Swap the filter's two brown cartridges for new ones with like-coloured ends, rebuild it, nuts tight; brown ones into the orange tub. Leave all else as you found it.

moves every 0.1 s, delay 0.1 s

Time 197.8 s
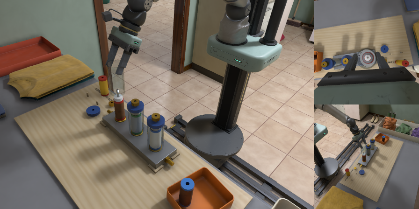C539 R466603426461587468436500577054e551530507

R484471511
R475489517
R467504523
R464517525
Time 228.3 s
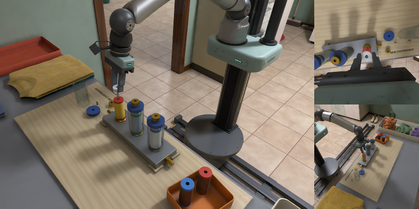C539 R467628427486598489436500577031e536555499

R500501500
hold
hold
R500512500
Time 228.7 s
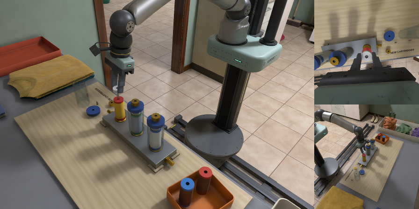C539 R467629427486598489436500577031e536555499

R500524500
R500525500
R500516500
R500508500
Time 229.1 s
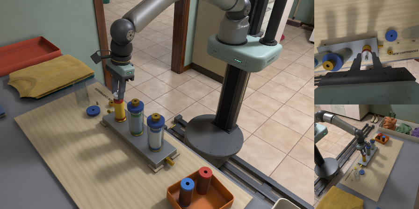C539 R467637427486598489436500577031e535558498

hold
hold
R500501500501500500516
hold
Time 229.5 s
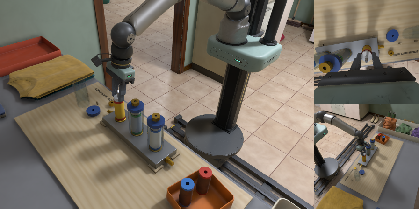C539 R467638427486598489436500577042e535558498

R500501500500500500500
hold
R500491500
R500475500
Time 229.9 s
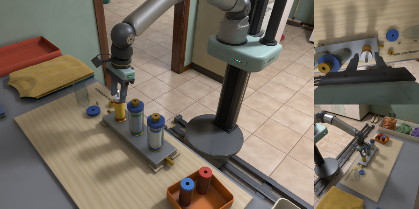C539 R467638427486598489436500577047e535558498

R498466501499500501500
R495469503498500502500
R484478510497500503525
R470490521496500505500e489492519
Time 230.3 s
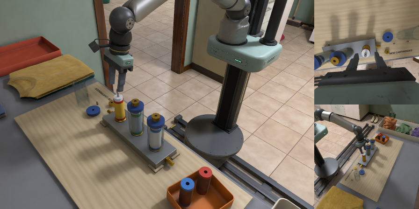C539 R464625429483598486436500577061e536552501

R459500528495500506500
R456506530495500507500
R455510530495500507500
R455510530494500507500
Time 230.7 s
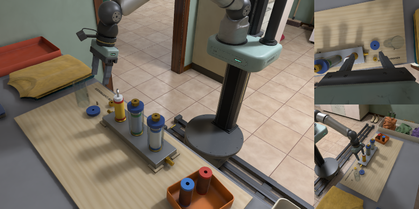C539 R445626441474594479436500577072e528552510

R454511530495500506500
R455512530496500505500
R461517526
R471522520499500502500
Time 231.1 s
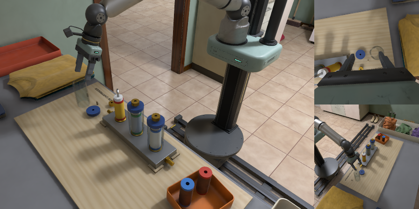C539 R425633455468591474436500577072e520562517

R484519511
R494509504
R499501501500500500500
hold
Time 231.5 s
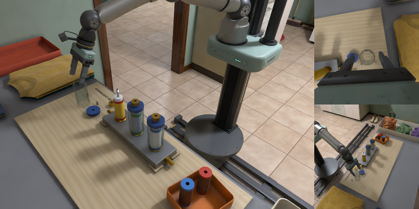C539 R422637457467591473436500577072e517567518

hold
R500513500
R500524500
R500524500
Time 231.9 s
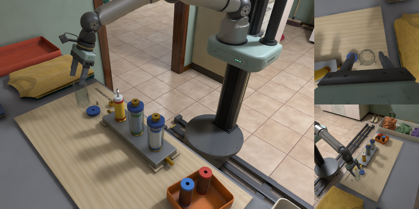C539 R422643457467591473436500577072e516569518

R500515500
R501509500
R500507500
R500504500
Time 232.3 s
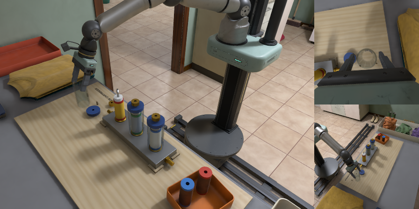C539 R422647457467591473436500577072e516571518

hold
hold
R500499500500500500477
hold
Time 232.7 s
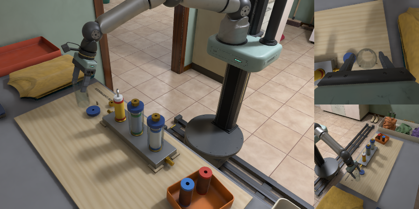C539 R422648457467591473436500577054e516572518

hold
hold
R500500500500500500493
R500500500500500500504
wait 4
R504485498
R508469495
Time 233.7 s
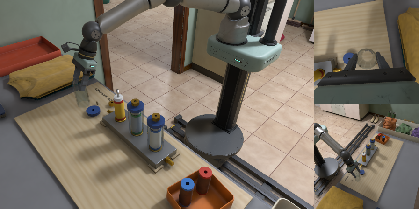C539 R422646456467591473436500577054e516570518

R515458489
R522458484
R526457481
R528457482
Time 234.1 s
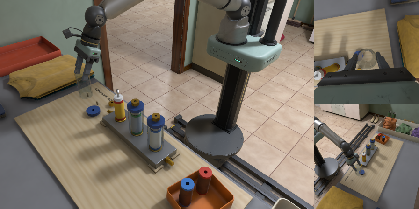C539 R431627450467590473436500577054e523555516

R528459481
R528459480
R528459480
R528459480
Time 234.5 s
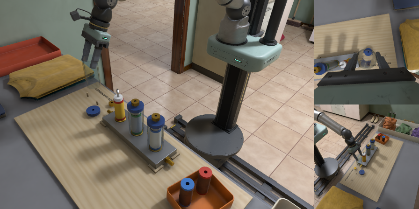C539 R444609442467591473436500577054e533543514

R529460479
R530462478
R531467478
R531475478
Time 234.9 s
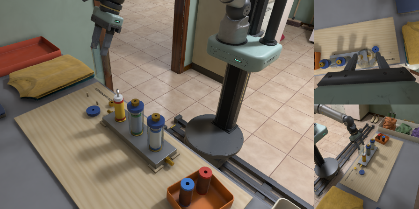C539 R457593433467591473436500577054e541535511

R526492481
R520510485
R511530492e500501499
R505542496e495505500
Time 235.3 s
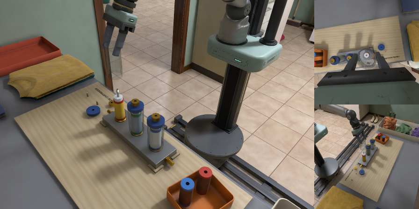C539 R466596426467591474436499577054e545534509

R501542499e495506498
R501533500e496506497
R501518500e498504498
Re499501499
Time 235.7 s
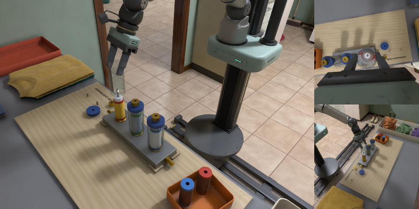C539 R466610426467591473436500577054e544536508

hold
hold
R499516500
R499533500
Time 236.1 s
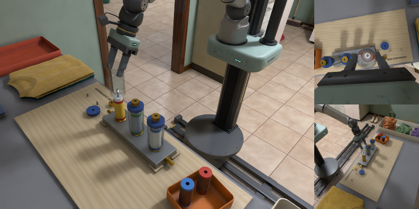C539 R466613426467591473436500577054e543537507

R500544500
R500544500
R501543501
R500539500
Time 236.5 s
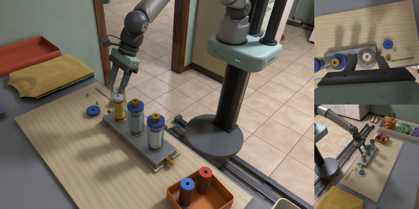C539 R466632426467591473436500577054e540543504

R500528500
R500516500
R500506500
hold
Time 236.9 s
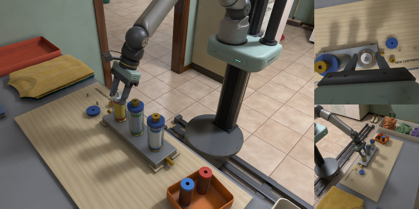C539 R466640426467591473436500577054e539546502

hold
R500501500500500500518
hold
hold
hold
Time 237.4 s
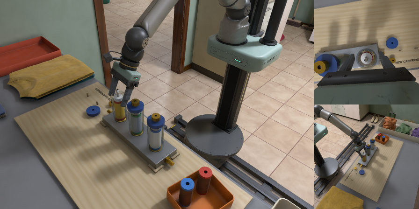C539 R466641426467591473436500577072e539546502

R500492500
R500478500
R500466501
R499459501500500499500
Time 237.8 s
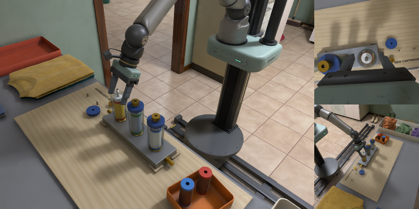C539 R466632426467591473436500577072e540543504

R494466504501500498500
R486480508501500498500
R477499513501500498500
R469514518502500498500
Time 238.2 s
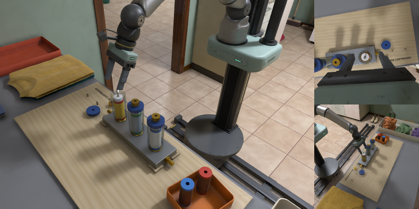C539 R462622428469592474436500577072e538543507

R465525520
R466531519501500498500
R469535518501500498500
R472539516501500499500
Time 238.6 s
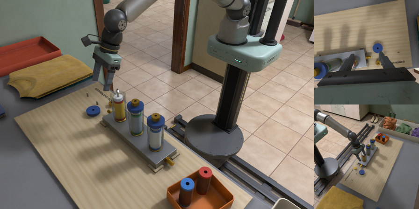C539 R446636438473593477436501577072e527556509

R476542513501500499500
R481545511501500499500
R487544507
R493538504
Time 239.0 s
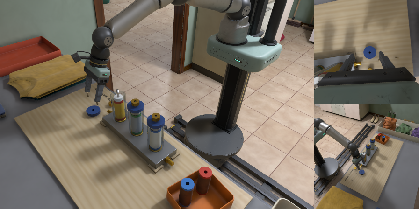C539 R438653442474594478436501577072e521573508

R497526502
R499512501
hold
hold
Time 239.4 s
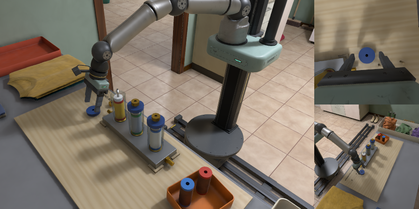C539 R436662443474594478436501577072e520577508

R500509500
R500517499501500500500
R500516499
R501509500
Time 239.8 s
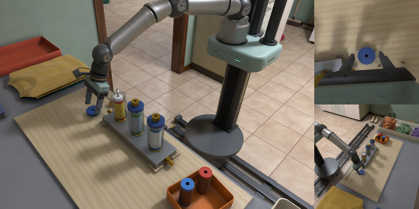C539 R436667442474594479436500577072e519581507

hold
hold
hold
R500500500500500500475
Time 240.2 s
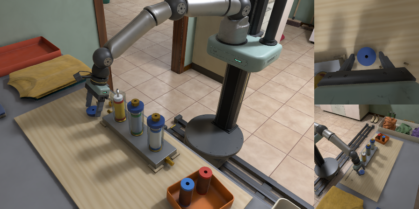C539 R437668443474594479436500577072e519581507

hold
hold
hold
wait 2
R500485500
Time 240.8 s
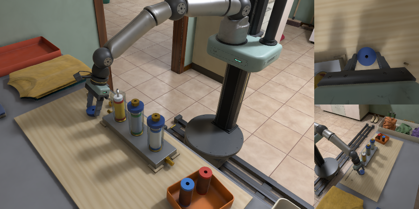C539 R437668443474594479436500577056e519581507

R500469499
R502455499
R506452497
R511449494
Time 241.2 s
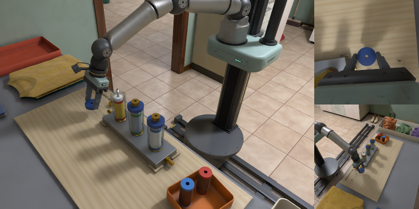C539 R437654442474594479436500577056e522570508

R517452491
R524456487
R529460484
R533465482
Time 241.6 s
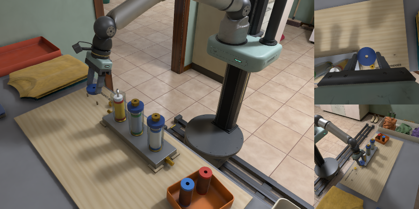C539 R446633438474594478436500577056e529554507

R536470481
R537476480
R535484481
R525499486
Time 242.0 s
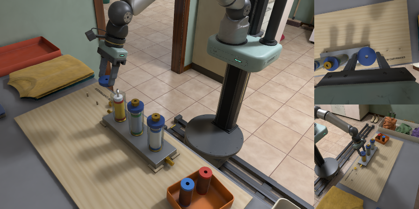C539 R463620428474594479436500577056e539543505

R514510493
R505509497e499501501
R502503499
hold
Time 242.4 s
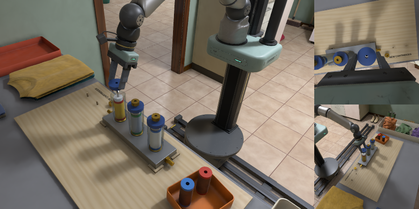C539 R467623426474594479436500577056e540543504

hold
R500502500499500500500
R500504500
R500505500
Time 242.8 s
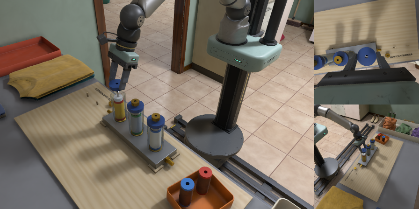C539 R467624426474594478436500577056e540543505

R500505500
R500505500
R500505500
R500504500
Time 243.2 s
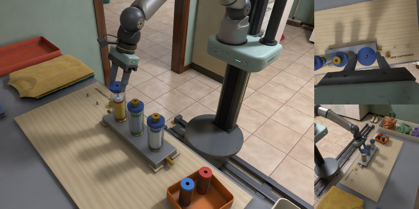C539 R467627426474594478436500577056e539543504

hold
hold
hold
R499508500
R499515501
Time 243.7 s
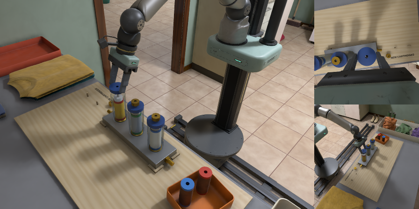C539 R467627426474594478436500577056e539544504

R500516500
R500510500
R500505500
hold
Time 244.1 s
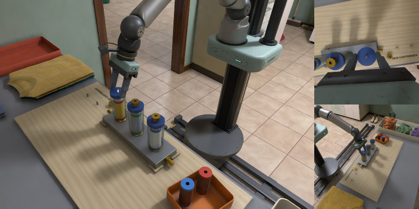C539 R467633427474594478436500577056e538546503

hold
R500501500500500500516
hold
hold
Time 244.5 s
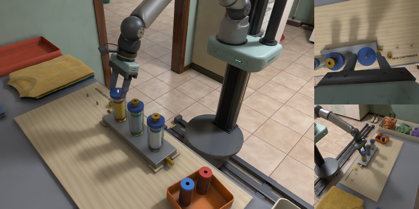C539 R467633427474594478436500577072e538546503

hold
R500498500
R500492500502497500500
R500485500504493500500
R500482501505488500500
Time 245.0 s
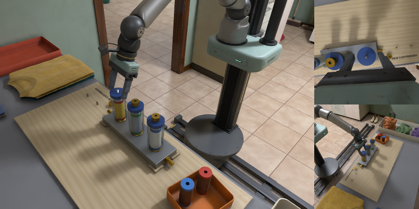C539 R467631427474594479434499575072e538546503

R499483503506485500470
R497487508507484499500
R494494513507483499500
R491501520506483499500
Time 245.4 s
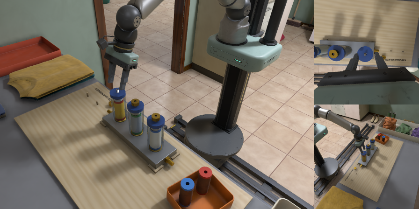C539 R466624430480596483417492555042e536546506

R489506525506483499500
R488510528506483499500
R489512528506483499500
R489515527506483499500
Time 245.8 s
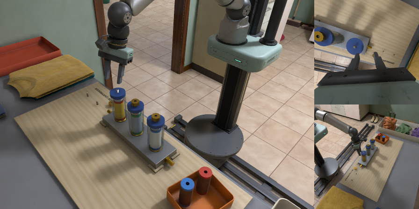C539 R461627440485598487406490534042e531548512

R489518525505483499500
R490522522505483498500
R492524520505483498500
R494527515505483498500
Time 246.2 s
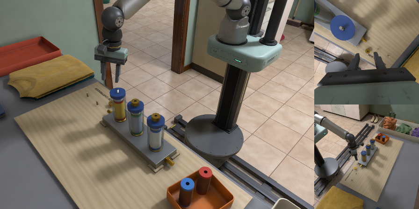C539 R457636451490599491401490507042e525553516

R495530512504483498500
R496532509504483497500
R498531506504483497500
R499532503504483497500
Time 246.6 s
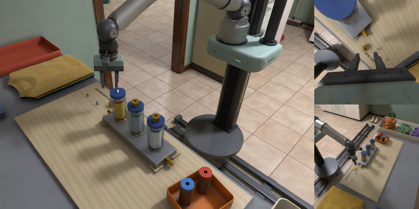C539 R455651456496600496403495477042e520563516

R499530502503484497500
R500526501502487498500
R500519500502490499500
R500510500
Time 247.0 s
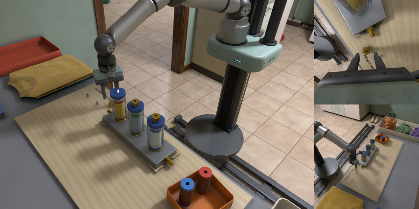C539 R454661456499600499409499459042e518573513

hold
R501500500500500500500
hold
hold
